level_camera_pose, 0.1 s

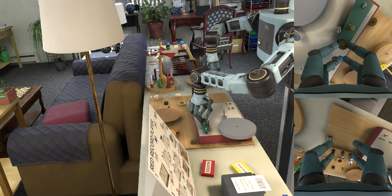R 329 590 1551, 0 100 0, 33 0 -94, 45, tips 18 -30 131, 19 31 131, -19 30 131, -19 -31 131. L 202 677 1197, 0 100 0, -91 0 -42, 17, tips 19 16 130, 19 -17 130, -19 -6 127, -19 6 127. Base. Camera 772, -4 42 91, 100 10 0
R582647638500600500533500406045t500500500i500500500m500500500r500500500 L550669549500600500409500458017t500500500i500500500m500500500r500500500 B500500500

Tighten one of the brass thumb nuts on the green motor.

L553669550500600500402500520002t500489496i500516493m500505497r500495497
